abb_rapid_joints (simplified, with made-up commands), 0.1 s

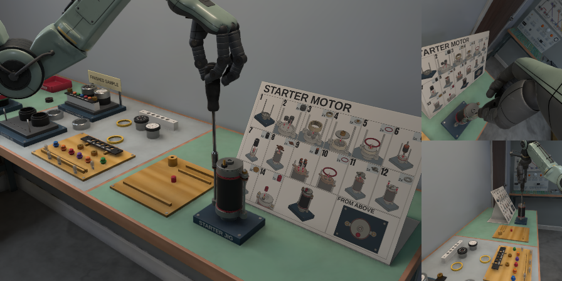R joints -20 30 104 -24 -105 27, 674 150 333, -2 -1 -100, 94 -33 -1, 27, tips 18 40 149, 27 82 150, 5 90 150, -16 64 143. Torso joints 829. Base. Camera 764 -689 580, -10 90 -42, 99 11 -1
MoveAbsJ [-20.3,30.3,104.4,-23.8,-104.7,27.1], v10, fine, tool0;
g_MoveTo 26.7;
Set_thumb [18.4,40.0,148.6];
Set_index [27.0,81.8,149.9];
Set_middle [4.9,89.8,149.6];
Set_ring [-16.1,63.7,143.4];
Set_torso [829.0];
Set_base [0.0,0.0,0.0];

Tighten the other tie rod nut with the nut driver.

MoveAbsJ [-18.9,29.4,106.1,-19.7,-103.4,21.6], v200, fine, tool0;
g_MoveTo 22.8;
Set_thumb [19.4,44.5,147.6];
Set_index [26.8,81.8,150.1];
Set_middle [4.9,89.6,149.5];
Set_ring [-15.1,62.7,143.4];
Set_base [0.1,0.0,0.0];
